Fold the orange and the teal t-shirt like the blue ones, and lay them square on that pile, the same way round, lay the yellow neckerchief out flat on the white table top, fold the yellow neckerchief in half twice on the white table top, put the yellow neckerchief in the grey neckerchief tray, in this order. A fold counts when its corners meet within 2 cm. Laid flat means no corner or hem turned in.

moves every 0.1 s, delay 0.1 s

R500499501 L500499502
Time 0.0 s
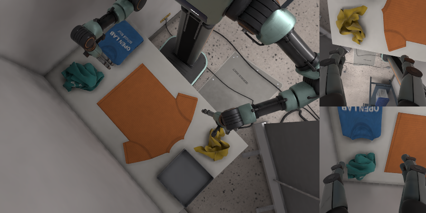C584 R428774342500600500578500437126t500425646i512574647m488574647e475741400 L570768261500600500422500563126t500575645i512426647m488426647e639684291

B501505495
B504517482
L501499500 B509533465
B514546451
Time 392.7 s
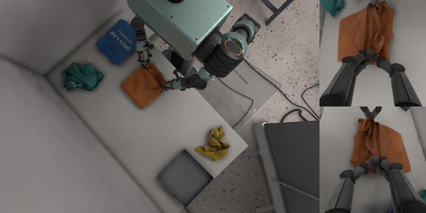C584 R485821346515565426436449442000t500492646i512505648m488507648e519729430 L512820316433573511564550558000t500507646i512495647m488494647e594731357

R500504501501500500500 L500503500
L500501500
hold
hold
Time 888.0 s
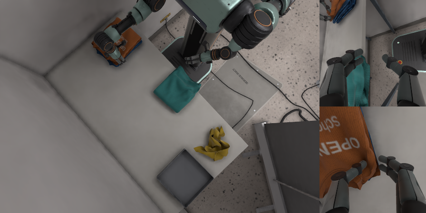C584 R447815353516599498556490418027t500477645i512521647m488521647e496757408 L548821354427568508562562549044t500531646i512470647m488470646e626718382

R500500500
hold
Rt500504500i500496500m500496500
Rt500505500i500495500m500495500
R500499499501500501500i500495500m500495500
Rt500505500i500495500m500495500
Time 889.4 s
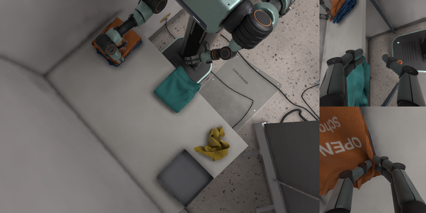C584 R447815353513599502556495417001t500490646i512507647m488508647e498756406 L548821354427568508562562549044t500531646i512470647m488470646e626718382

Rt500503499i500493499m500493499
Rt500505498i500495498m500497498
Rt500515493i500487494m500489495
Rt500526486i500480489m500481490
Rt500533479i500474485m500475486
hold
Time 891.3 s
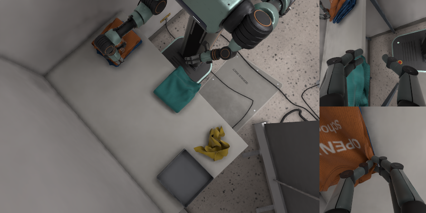C584 R446813351513599502556495417000t500493646i512505647m488504646e497756403 L548821354427568508562562549044t500531646i512470647m488470646e626718382

R498500497
hold
hold
hold
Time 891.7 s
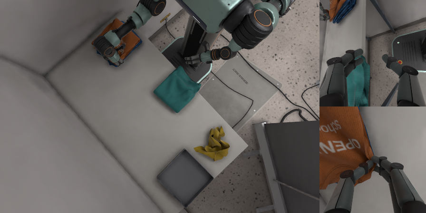C584 R445813349513599502556495417000t500493646i512505647m488504646e496756402 L548821353427568508562562549044t500531646i512470647m488470646e626718382

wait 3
R501501500t500526484i500479489m500482490
R501502500t500510493i500494495m500496496
R501503500t500492499i500511499m500512500
Rt500485500i500517500m500518501
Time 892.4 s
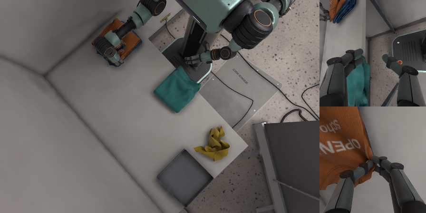C584 R446814349513599502556495417000t500492645i512506647m488505646e496756402 L548821353427568508562562549044t500531646i512470647m488470646e626718382

R501501500t500482500i500519500m500519501
R501500499t500488501i500512501m500512501
Rt500496500i500504500m500504500
hold
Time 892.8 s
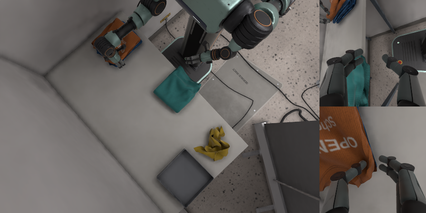C584 R446814349513599502556495417030t500476645i512523647m488523647e496756402 L548821353427568508562562549044t500531646i512470647m488470646e626718382

hold
R500498500
R500497500
R500495500
R500494501
R500492501
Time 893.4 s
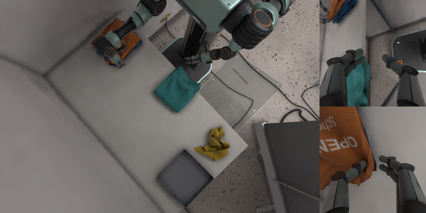C584 R446813349513599502556495417029t500477645i512522647m488522647e497756402 L548821353427568508562562549044t500531646i512470647m488470646e626718382

R498487503
R496483505
R491483510500501501500
R487487514500501503500
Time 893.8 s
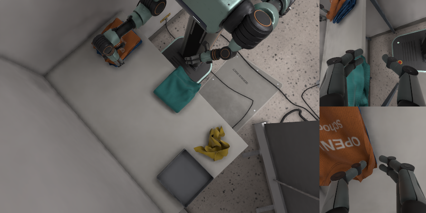C584 R445809350512599502556495417029t500477645i512522647m488522647e496756402 L548821353427568508562562549044t500531646i512470647m488470646e626718382

R490493510
hold
hold
R501500500
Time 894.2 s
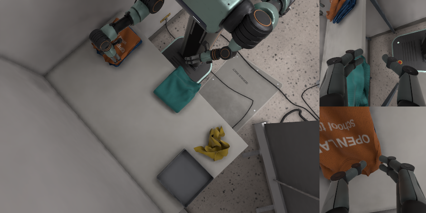C584 R441805354510599502555496417029t500477645i512522647m488522647e494756405 L548821354427568508562562549044t500531646i512470647m488470646e626718382

R499499501
R492498508501501502500
R484497515501502503500
R481498519500502504500
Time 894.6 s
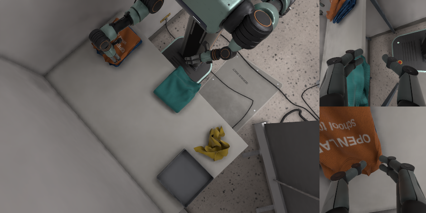C584 R440805355509600502555497416029t500477645i512522647m488522647e493756406 L548821353427568508562562549044t500531646i512470647m488470646e626718382

R480498520500501504500
R480498519501502505500
R480499519502503506500
R481500519502503506500
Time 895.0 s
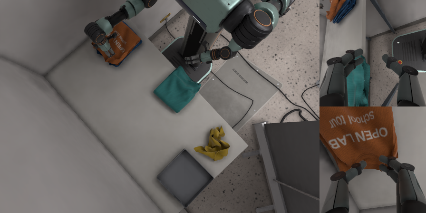C584 R431804363503600503553501415029t500477645i512522647m488522647e488757414 L548821354427568508562562549044t500531646i512470647m488470646e626718382

R481500520502502506500
R481500520502503506500
R482501519502503506500
R483501517502502506500
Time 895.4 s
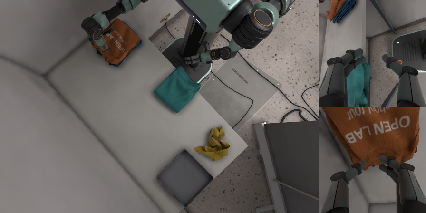C584 R423805371495600506549508413029t500477645i512522647m488522647e484756421 L548821354427568508562562549044t500531646i512470647m488470646e626718382

R486502515501502505500
R490501511501502503500
R494501507501501502500
hold
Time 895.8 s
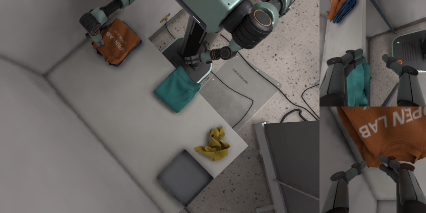C584 R417805377489599508545512412029t500477645i512522647m488522647e481755427 L548821354427568508562562549044t500531646i512470647m488470646e626718382

hold
hold
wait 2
R500500501499501501500t500499500i500501500m500501500
R499501503498502501500
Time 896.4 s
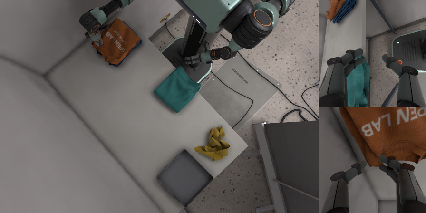C584 R416806378488599509545513412029t500477645i512522647m488522647e481755427 L548821354427568508562562549044t500531646i512470647m488470646e626718382

R498502505496504502500
R497504506494506503500
R497506506493507504500
R498508505494506504500
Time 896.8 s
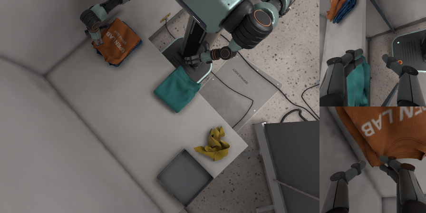C584 R415807380485599503539509408030t500476645i512523647m488523647e481755432 L548821354427568508562562549044t500531646i512470647m488470646e626718382

R499509503496504503500
R500509501
R500509500
R500509500
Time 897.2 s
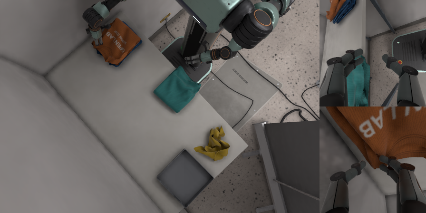C584 R414811381481598499534506406030t500476645i512523647m488523647e482754436 L548821354427568508562562549044t500531646i512470647m488470646e626718382

R501507500
R501504500
hold
hold
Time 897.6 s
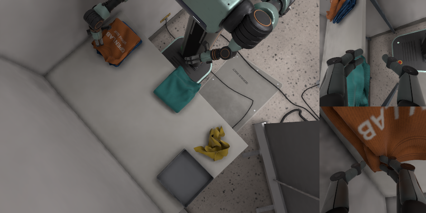C584 R415814381481598499534506406030t500476645i512523647m488523647e483754436 L548821354427568508562562549044t500531646i512470647m488470646e626718382

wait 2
R500501499t500505500i500495500m500495500
R500503500
R500503500i500495500m500495500
R500502500t500505500i500495500m500495500
Rt500505500i500495500m500495500
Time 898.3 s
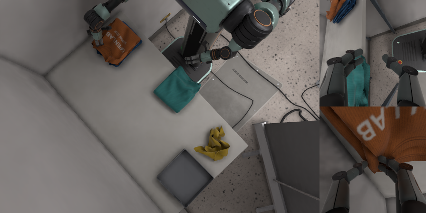C584 R414815381481598499534506406022t500480645i512519647m488519647e483754435 L548821354427568508562562549044t500531646i512470647m488470646e626718382

Ri500495500m500495500
Rt500505500i500495500m500495500
Rt500505500i500495500m500495500
R500500501t500505500i500495500m500495500
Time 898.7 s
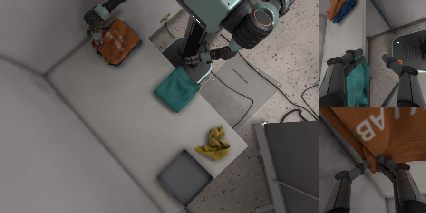C584 R414815381481598499534506406012t500485645i512514647m488514647e483755435 L548821354427568508562562549044t500531646i512470647m488470646e626718382

Rt500505500i500494500m500494500
Rt500505500i500494500m500494500
Rt500505500i500494500m500494500
Rt500505499i500493499m500494499
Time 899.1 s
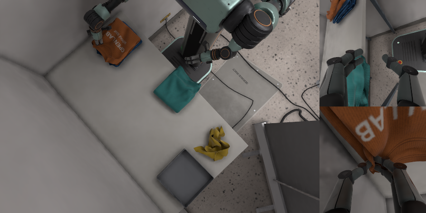C584 R414815381481598499534506406002t500490646i512509647m488509647e483754436 L548821354427568508562562549044t500531646i512470647m488470646e626718382

Rt500506499i500492499m500493499
Rt500503498i500496498m500497498
Rt500514493i500488494m500489494
Rt500525486i500480489m500480489
Rt500531480i500474485m500475486
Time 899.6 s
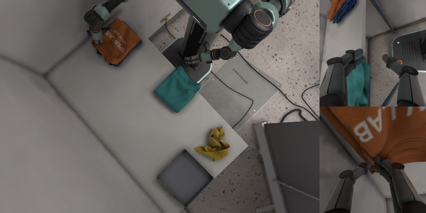C584 R414815381481598499534506406000t500491646i512506647m488506647e483754436 L548821354427568508562562549044t500531646i512470647m488470646e626718382

Ri500475487
Rt500530481i500476487
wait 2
R501499500
R500497499
R499496499
R498495498
R497496498
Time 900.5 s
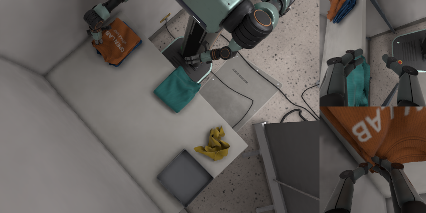C584 R414814381481598499534506406000t500492646i512505647m488505647e483754435 L548821354427568508562562549044t500531646i512470647m488470646e626718382

R496497497
R496499497
R496499497
R496499498
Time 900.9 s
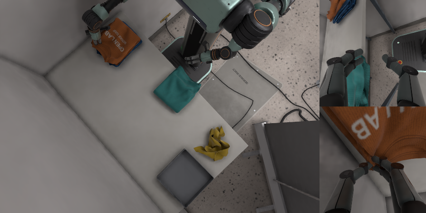C584 R413813380481598499534506406000t500492646i512505647m488505647e481754434 L548821354427568508562562549044t500531646i512470647m488470646e626718382

hold
hold
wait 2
R499500499
R498500498
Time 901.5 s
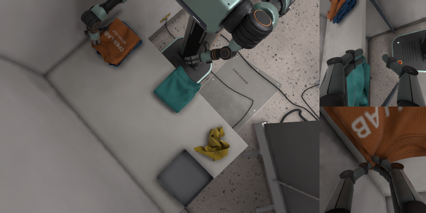C584 R412813379481598499534506406000t500492646i512505647m488505647e481754434 L548821354427568508562562549044t500531646i512470647m488470646e626718382

R498500497
R498500497
R498501498
R498501498
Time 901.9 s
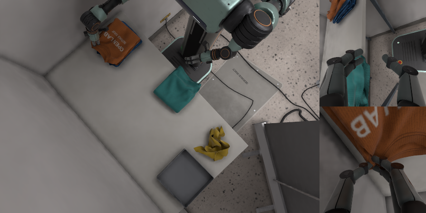C584 R411814378481598499534506406000t500492646i512505647m488505647e480754433 L548821354427568508562562549044t500531646i512470647m488470646e626718382

R499502499
hold
hold
hold
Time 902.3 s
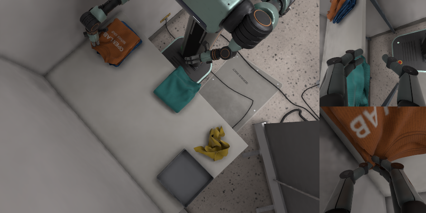C584 R410814378481598499534506406000t500492646i512505647m488505647e480754432 L548821354427568508562562549044t500531646i512470647m488470646e626718382

hold
R500500500t500526484i500480489m500479489
R500500501t500510493i500495495m500494495
Rt500491499i500512499m500511499
R500499501t500484500i500518500m500517500
R500498501t500481501i500519501m500519501
R500498501t500487501i500512501m500513501
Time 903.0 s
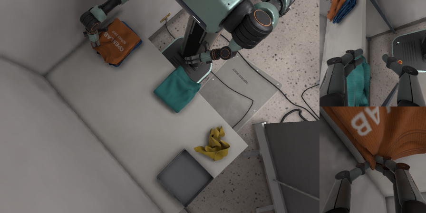C584 R410814378481598499534506406016t500483645i512516646m488516646e480754432 L548821354427568508562562549044t500531646i512470647m488470646e626718382

R500498501t500496500i500504500m500505500
R500498501
Rm500499500
R501497500
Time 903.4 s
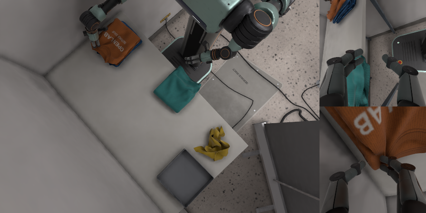C584 R410814379481598499534506406031t500475645i512523646m488524646e479754433 L548821354427568508562562549044t500531646i512470647m488470646e626718382

R501496500
R500494500
R500493500
R500491499
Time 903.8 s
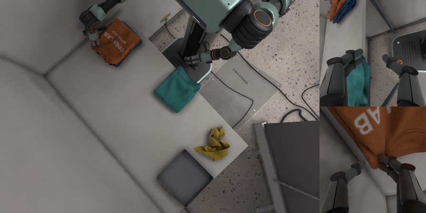C584 R410812379481598499534506406031t500476645i512523646m488523646e479754433 L548821354427568508562562549044t500531646i512470647m488470646e626718382

R502486499
R504480499
R509479498500505498500
R514481497499510497500
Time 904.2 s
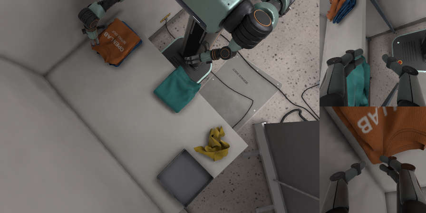C584 R411806379481598499533506406031t500476645i512523646m488523646e479754434 L548821354427568508562562549044t500531646i512470647m488470646e626718382

R520485494499513496500
R526488494500514495500
R529489493500515495500
R528491493499514496500
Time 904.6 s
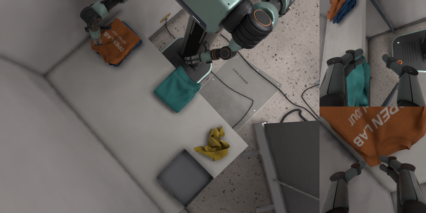C584 R420800377487599501515503401031t500476645i512523646m488523646e481755432 L548821354427568508562562549044t500531646i512470647m488470646e626718382

R528492494498514496500
R525493495496514496500
R522493497494515496500
R520494498493515497500
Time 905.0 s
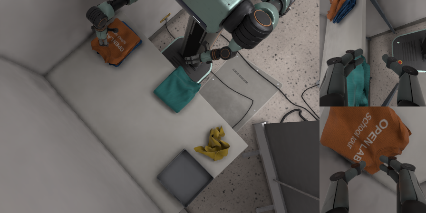C584 R431797374493600499495499400031t500476645i512523646m488523646e488756430 L548821354427568508562562549044t500531646i512470647m488470646e626718382

R518495498492515498500
R517496498492514498500
R517496499492514498500
R516496499492515498500
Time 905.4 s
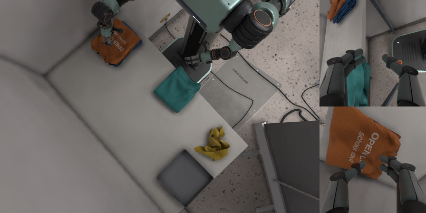C584 R438795374495599489474488404031t500476645i512523646m488523646e493756435 L548821354427568508562562549044t500531646i512470647m488470646e626718382

R514497499493514498500
R512497499494511498500
R509498500495508499500
R505499500497505499500
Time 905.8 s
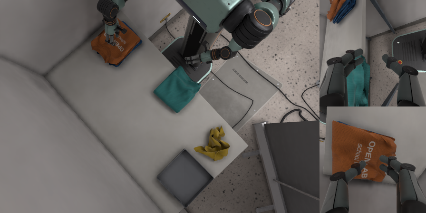C584 R444794373495598481457480412031t500476645i512523646m488523646e498754442 L548821354427568508562562549044t500531646i512470647m488470646e626718382

hold
R501500499
hold
hold
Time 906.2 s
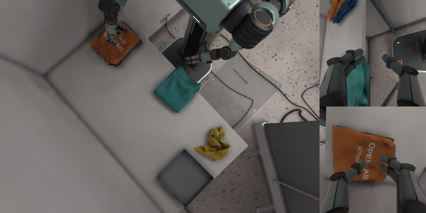C584 R445794373495598479454479414031t500476645i512523646m488523646e499754443 L548821354427568508562562549044t500531646i512470647m488470646e626718382

R503500501499500500500t500495500i500505500m500505500 Lt500503500i500497500m500497500
R507500501497501500500t500490500i500510500m500510500 L499499500500500501500
R514499502495501499500i500509500 L498498500
R520500502492502499500 L498497500499499502500
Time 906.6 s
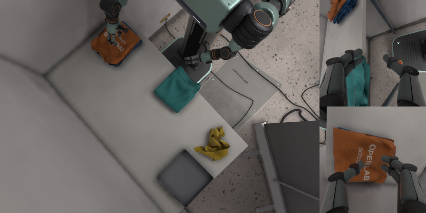C584 R446794373495597477453477415042t500470645i512529647m488529647e500753445 L548821354426567508562562549048t500533646i512468647m488468646e626718382

R528501503490502499500t500498500 L497496500498499503500
R535502504488503498500 L497496500498499504500
R538502504487503498500 L496495500498500504500
R537503504486503498500 L496495500498500503500
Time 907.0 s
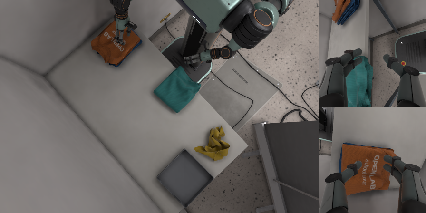C584 R459794375496593463450466420050t500466645i512533647m488533647e509748456 L547819354423564505558566548049t500533646i512467647m488467646e625717382

R538503503486503498500 L495495500498499503500
R537504503487503498500 L495496499498499504500
R537504503487502499500 L496496500499499504500
R537505503487500500500 L496496499499499504500
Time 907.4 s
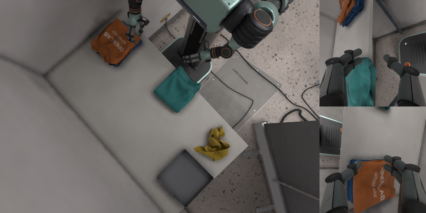C584 R474796376496584446446453430050t500466645i512533647m488533647e525737466 L545817354420560503554570546049t500533646i512467647m488467646e624717383

R537508503487499501500 L496496500499499503500
R536510503487498502500 L495496499498500503500
R535513503487497503500 L495496499498500503500
R534515503488497503500 L495496499498500503500
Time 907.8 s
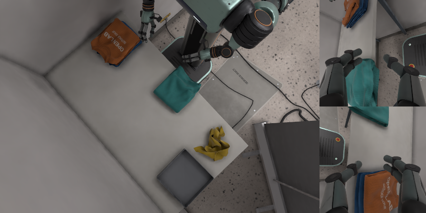C584 R490799377495573432448440440050t500466645i512533647m488533647e542724468 L543815354417556501551573545049t500533646i512467647m488467646e624717384

R533517503489497502500 L495496500499499503500
R533518502489497502500 L496496500499499503500
R532518502489497503500 L496496500499500503500
R532519502489497503500 L496496499499500503500
